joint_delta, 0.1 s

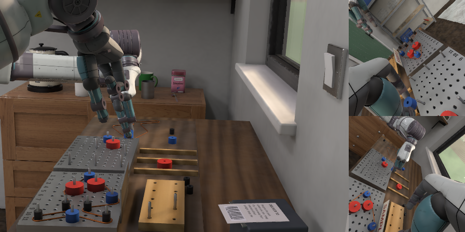R joints -26 102 88 105 122 -76 -47, 650 -386 242, 21 -2 -98, 27 96 4, 32, tips 21 22 153, 21 95 155, 8 54 92. L joints 117 36 -66 115 88 -69 -15, 656 -56 102, 21 -3 -98, -2 100 -4, 10, tips 21 -36 153, 23 -77 155, 9 -55 79. Torso joints 269. Camera 770 -1279 463, 1 97 -25, 100 0 4

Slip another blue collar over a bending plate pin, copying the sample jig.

R499500500501500501500499i500500500m500500500 L497494487508486514513490t500492498i501507498m500500500 T501
